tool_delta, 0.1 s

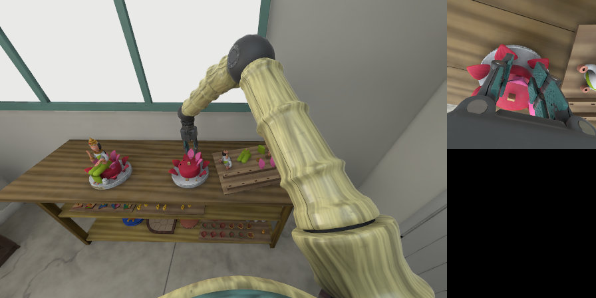R -187 584 743, -1 100 -3, 100 1 -6, 37. Base. Head -19 38. Camera 701, 0 61 79, 100 0 0

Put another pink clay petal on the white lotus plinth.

R500500510500500500490 B500500500
